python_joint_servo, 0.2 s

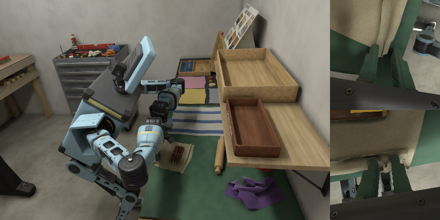R joints 132 48 -94 141 94 -87 93, 347 -172 24, -1 0 -100, -1 -100 0, 19. L joints 123 12 -86 121 89 -95 16, 354 -4 21, 1 1 -100, -100 3 -1, 20. Torso joints 265. Base. Camera 566 -1022 833, -16 84 -52, 99 13 -8
right.servo_j([2.302, 0.843, -1.640, 2.456, 1.633, -1.520, 1.618])
right.gripper.move(0.019)
left.servo_j([2.143, 0.218, -1.500, 2.104, 1.556, -1.659, 0.279])
left.gripper.move(0.020)
torso.move(0.265)
base.move(0.000, 0.000, 0.000)

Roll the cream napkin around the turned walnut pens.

right.servo_j([2.314, 0.847, -1.628, 2.458, 1.655, -1.528, 1.617])
right.gripper.move(0.022)
left.servo_j([2.150, 0.219, -1.490, 2.111, 1.569, -1.666, 0.285])
left.gripper.move(0.021)
